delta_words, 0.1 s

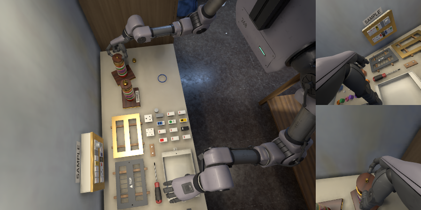R -231 860 621, -10 88 -47, -94 7 34, 32, tips 15 14 111, 24 78 111, 5 45 63, -12 43 56, -28 40 51. L 85 804 -31, 0 100 0, 95 0 30, 96, tips 15 12 123, 26 -105 124, 5 -106 125, -16 -106 122, -40 -102 103. Base. Camera 1062, 0 93 36, 100 0 0

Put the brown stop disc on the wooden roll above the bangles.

R up 3 away 1 close 15t501505499i500495499m500500500r500500501l500500500 L right 0
